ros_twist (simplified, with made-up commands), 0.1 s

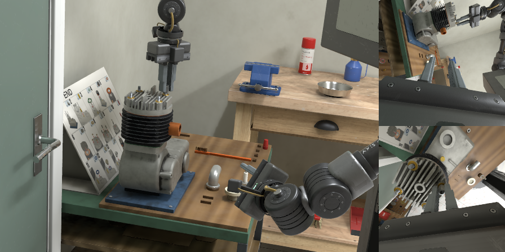R 582 -182 1121, 0 0 -100, -94 -33 0, 14. L 537 225 1031, 1 -100 -9, -53 -8 84, 30. Base. Camera 1110 1360 1542, -35 -89 -31, -94 34 8

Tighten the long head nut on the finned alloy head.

right_twist: {linear: {x: 0.000, y: 0.000, z: 0.000}, angular: {x: 0.00, y: 0.00, z: 0.00}}
right_gripper: {position: 0.000}
left_twist: {linear: {x: 0.000, y: 0.000, z: 0.000}, angular: {x: 0.00, y: 0.00, z: 0.00}}
left_gripper: {position: 0.030}
cmd_vel: {linear: {x: 0.000, y: 0.000}, angular: {z: 0.00}}
